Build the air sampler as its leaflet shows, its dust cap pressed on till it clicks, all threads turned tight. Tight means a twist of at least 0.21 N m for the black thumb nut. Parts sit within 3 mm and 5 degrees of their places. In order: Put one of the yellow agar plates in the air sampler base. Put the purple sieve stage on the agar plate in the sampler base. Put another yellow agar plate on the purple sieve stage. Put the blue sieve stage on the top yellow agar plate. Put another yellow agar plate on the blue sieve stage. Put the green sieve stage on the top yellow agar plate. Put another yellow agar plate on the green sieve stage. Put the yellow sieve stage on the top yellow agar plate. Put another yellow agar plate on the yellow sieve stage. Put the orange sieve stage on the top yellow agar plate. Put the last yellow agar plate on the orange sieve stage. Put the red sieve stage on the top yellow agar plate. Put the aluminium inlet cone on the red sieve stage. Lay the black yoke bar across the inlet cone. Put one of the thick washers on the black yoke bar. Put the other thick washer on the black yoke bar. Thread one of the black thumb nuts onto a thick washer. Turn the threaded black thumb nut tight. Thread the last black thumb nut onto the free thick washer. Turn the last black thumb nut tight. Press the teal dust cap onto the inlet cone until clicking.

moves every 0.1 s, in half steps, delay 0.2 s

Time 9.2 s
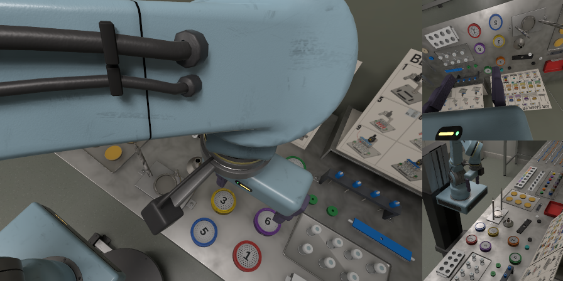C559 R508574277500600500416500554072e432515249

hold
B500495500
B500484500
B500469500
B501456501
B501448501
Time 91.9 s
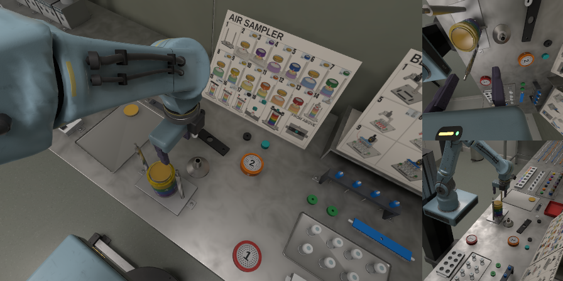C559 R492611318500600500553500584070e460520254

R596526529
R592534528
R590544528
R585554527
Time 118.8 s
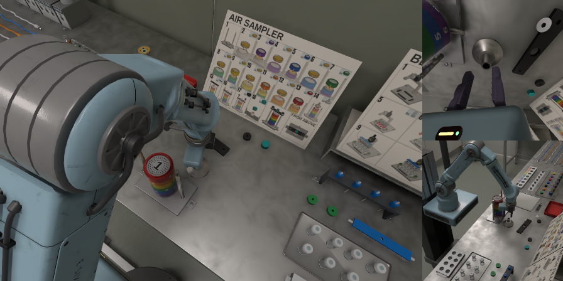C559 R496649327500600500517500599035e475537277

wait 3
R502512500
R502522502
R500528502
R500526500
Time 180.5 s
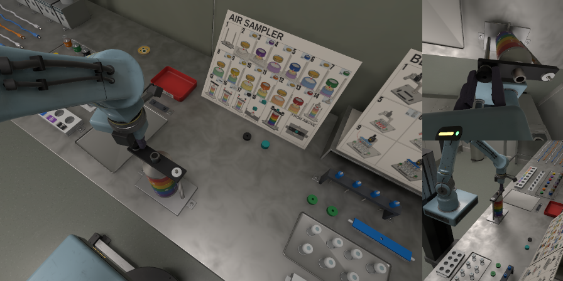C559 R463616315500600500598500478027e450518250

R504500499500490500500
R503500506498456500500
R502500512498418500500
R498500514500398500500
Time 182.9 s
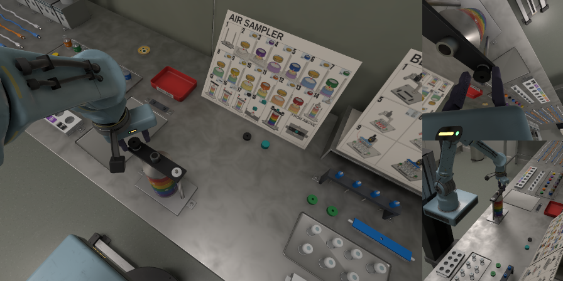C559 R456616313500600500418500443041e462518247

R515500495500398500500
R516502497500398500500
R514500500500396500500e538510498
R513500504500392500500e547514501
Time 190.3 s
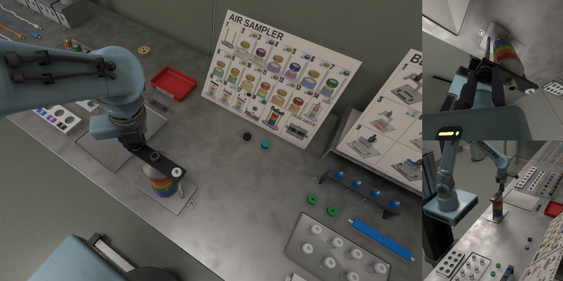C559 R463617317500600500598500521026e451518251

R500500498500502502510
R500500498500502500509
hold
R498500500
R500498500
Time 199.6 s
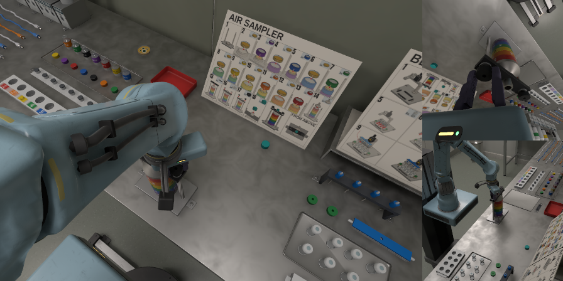C559 R482615299500600500404500471027e467516234

R502502512500604500500
R504502512500604500500e504502512
R506502509500604500500
R508502509500604502500
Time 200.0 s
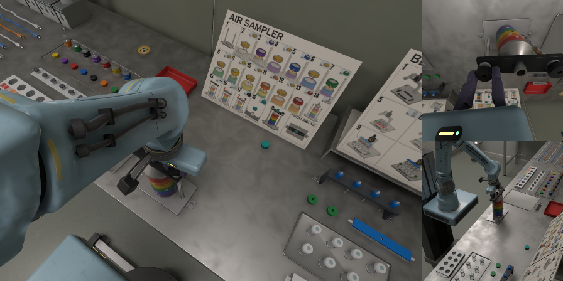C559 R482615301500600500412500547027e465516237

R509502507502604502500
R511502504502606500500
R511502502500604500500
R512500500500608502500
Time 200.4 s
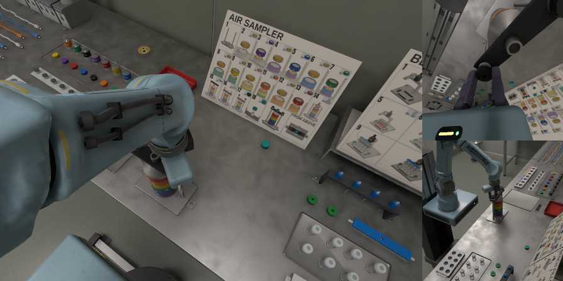C559 R484615303500600500471500596027e465517239

R512500496500608502500
R511500494500606500500
R509500492500606500500
R507500491500608500500
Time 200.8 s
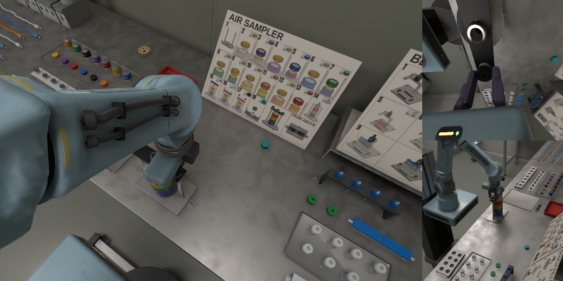C559 R487615303500600500549500587027e463517240

R504500489502608500500
R502500489502604500500
R500500488500602500500
R498500488500600500500
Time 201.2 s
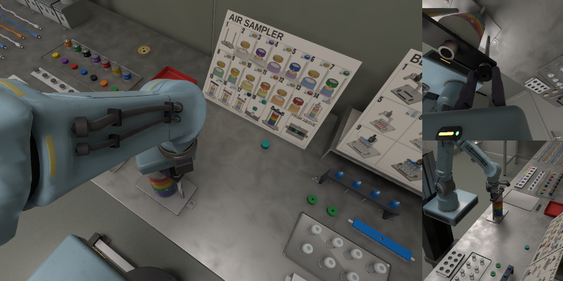C559 R489615300500600500597500523027e461516240

R496500490500596502500
R497500494500560502500
hold
hold
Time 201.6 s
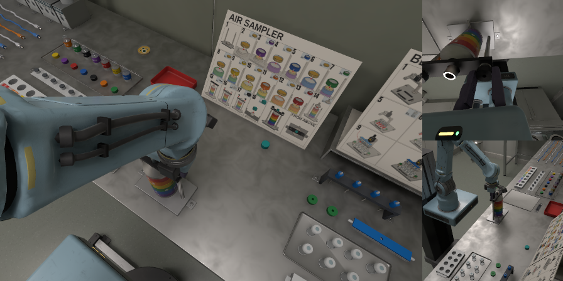C559 R488615298500600500589500454027e459516240

hold
R502500500500500500514
R504500499500494500500
R507500503500458500500e512502498
R506502509500418500500
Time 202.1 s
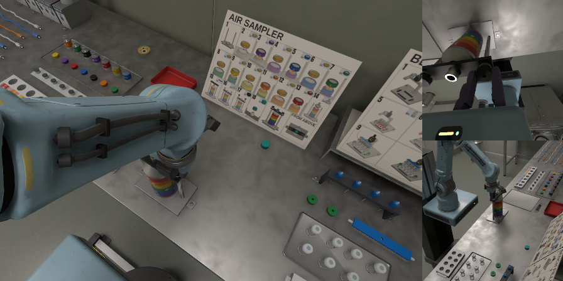C559 R488615298500600500587500451028e458516239

R504502514500398500500
R499500516500394500500
R496500515500394500500
R494500513500394500500
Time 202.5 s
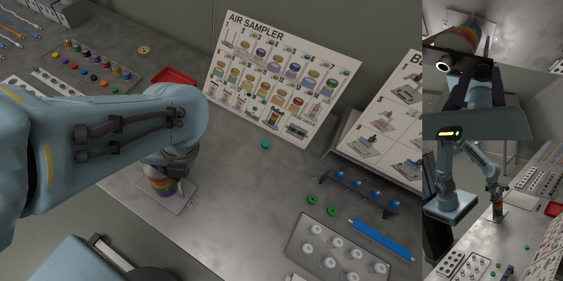C559 R489616300500600500600500501041e461516240

R492500511500396500500
R487500510500394498500e514502498
R487500508500392498500
R486500504500394500500
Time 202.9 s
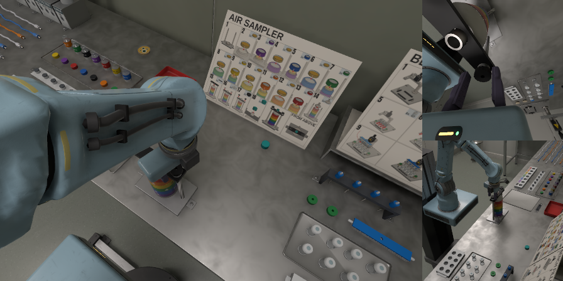C559 R488616303500600500568500573041e463517241

R484500503498394500500
R484500499498394500500
R485500496500394500500
R487500492500396500500
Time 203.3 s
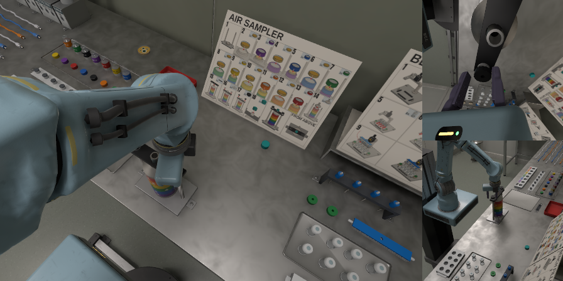C559 R485615304500600500493500600041e465517240

R488500490500396500500e506498487
R492500489500398500500e508500487
R496502486500398500500e504500485
R496502486500398498500e502498486
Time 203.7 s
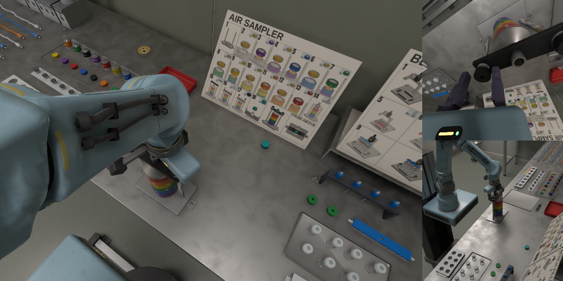C559 R482615302500600500423500564041e466517238

R498500486500402498500e504498485
R500500486500402500500
R504500485500402500500
R506500487500398500500
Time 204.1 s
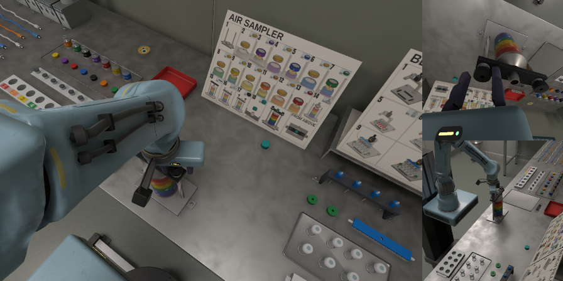C559 R481616300500600500400500502041e467516235

R511500490498396500500
R513500494498396500500e536508486
R514500498500410500483
R508500499500448500500
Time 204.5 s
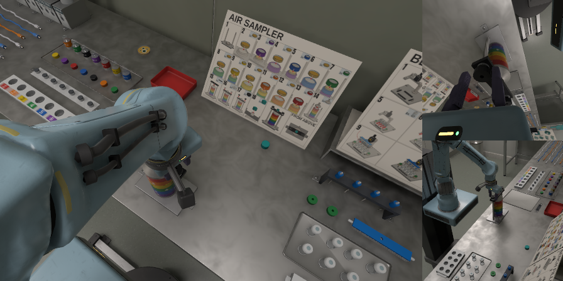C559 R482616297500600500427500432041e469517232

hold
hold
R498500500500514500500
R494500503500554500500
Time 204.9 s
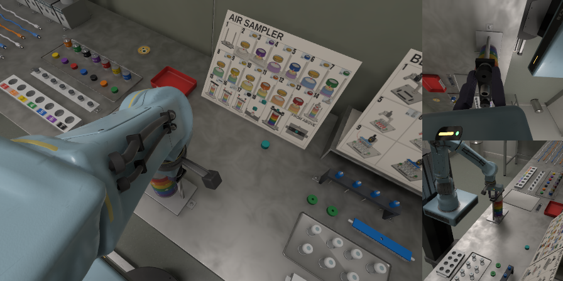C559 R484616296500600500472500404027e474518230

R491500506502592500496
R491500508502604500500
R491500509500602500500
R494500511500602500500
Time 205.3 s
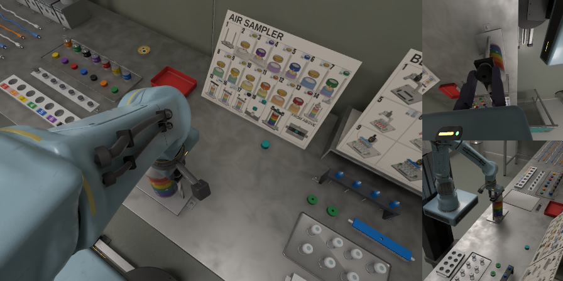C559 R483616297500600500438500421027e470517232

R496500511500604500500
R498500512500602500500
R500500512502602500500
R502500512502602500500
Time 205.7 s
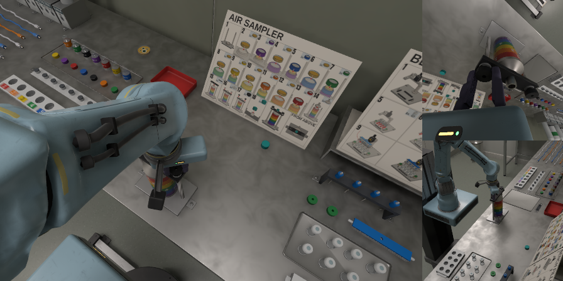C559 R482616299500600500401500488027e466516235

R506500509500602502500
R508500509500602502500e504502510
R509500507500604500500e503502508
R509500505500606500500e499500508
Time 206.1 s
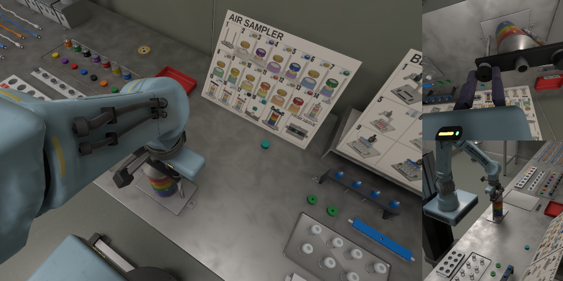C559 R483616302500600500421500561027e465517238

R511500502500606500500
R510500500502606502500
R510500498502606500500
R510500496500606500500
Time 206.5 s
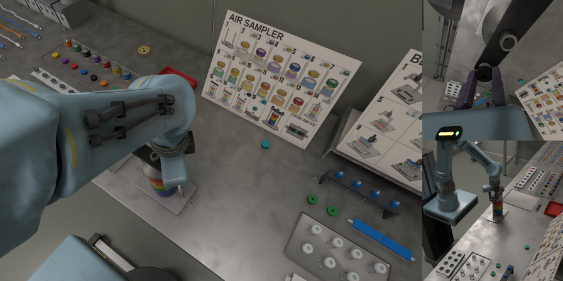C559 R485616303500600500489501599027e465517240

R509500494500606502500
R509500492500608502500
R507500491500608500500
R504500489500606500500
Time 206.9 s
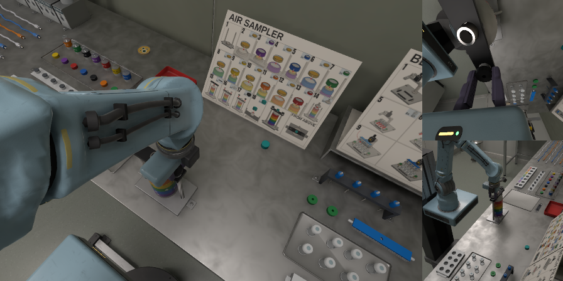C559 R488616302500600500565500576027e463517241

R502500489502602500500
R498498490502600500500
R496500490500600500500
R496500490500584500500
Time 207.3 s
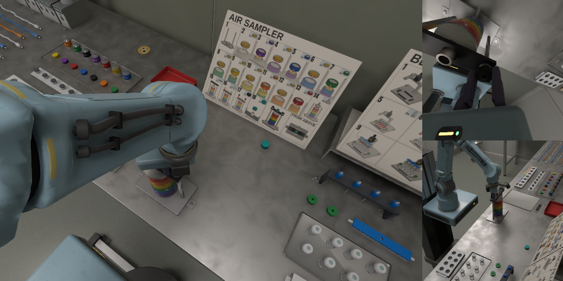C559 R489616300500600500599500515027e460516240

R497498496500542500500
R500498500500510500500
hold
hold
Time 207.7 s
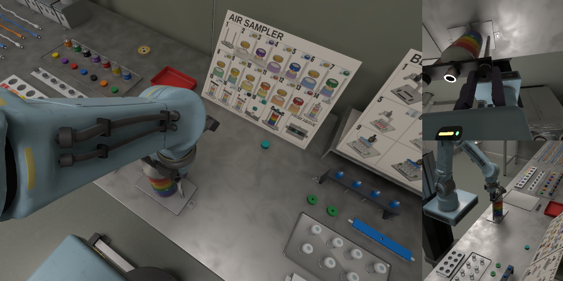C559 R488616298500600500587500451027e458516240

R502498500500500500514
R504498499500494500500
R507500503500458500500
R506502509500418500500e516504501
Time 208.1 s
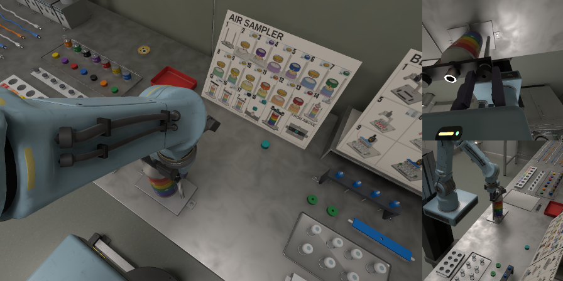C559 R488616298500600500587500451036e458516240

R502502514500398500500e519504503
R501500516500394500500e517504505
R497500517500394500500
R494500513500394500500
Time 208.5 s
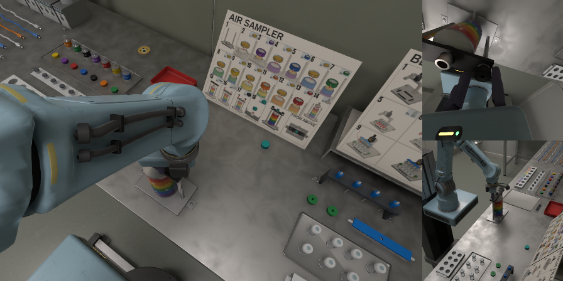C559 R489616299500600500600500501041e461516240

R490500512500392500500
R487500510500394498500
R487500508498396498500
R486500504498392500500
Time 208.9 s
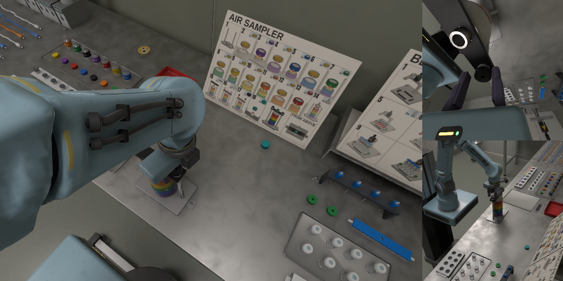C559 R488616303500600500567500574041e463517241

R486500502500394500500
R486500498500394500500e511500490
R483500495500394500500
R487502492500392500500
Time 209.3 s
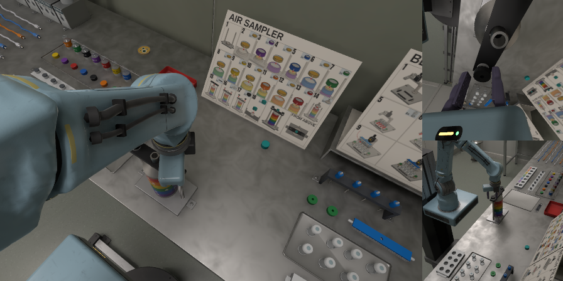C559 R485616304500600500493500600041e465517240

R488500490500396498500
R490500489500398498500
R494500487500396500500
R496500486498396500500e510500484
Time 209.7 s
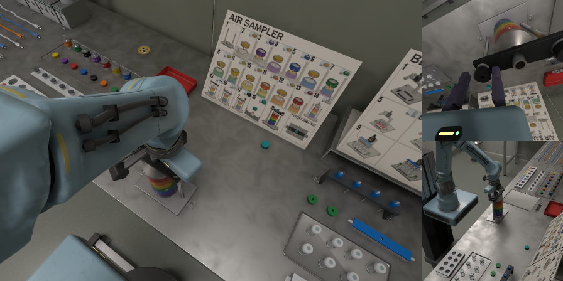C559 R482616302500600500418500557041e466517238

R498500486500400500500e512500484
R502500486500402500500
R504500485500402500500
R506500487500398500500
